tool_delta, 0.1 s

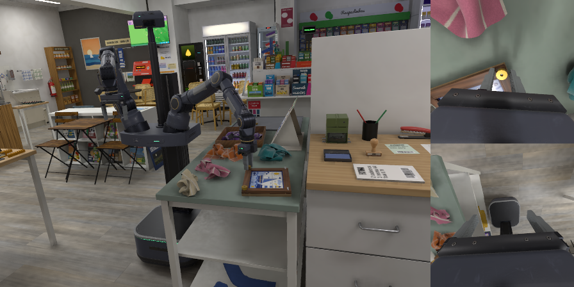R -529 270 1499, 0 100 0, -95 0 31, 110. L 122 533 1370, 0 100 0, 59 0 81, 33. Base. Camera 576, -2 28 96, 100 8 0

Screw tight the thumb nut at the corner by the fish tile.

R500500500 L499498500500500489500 B500500500
